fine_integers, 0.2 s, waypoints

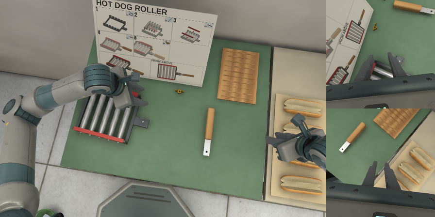R 432 -416 999, 30 17 -94, 50 -87 0, 24. L 538 35 949, 17 -38 -91, -92 -39 -1, 46. Base. Camera 208 -88 1911, 29 4 -96, 13 -99 -1
43165,-41575,99942,-29069,-7745,-5114,2441,53782,3515,94923,23845,-15900,5314,4629,0,0,0

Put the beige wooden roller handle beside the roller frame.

43153,-41548,99949,-29064,-7749,-5127,2441,52126,-1797,95134,25866,-13119,5617,4629,6,2,2
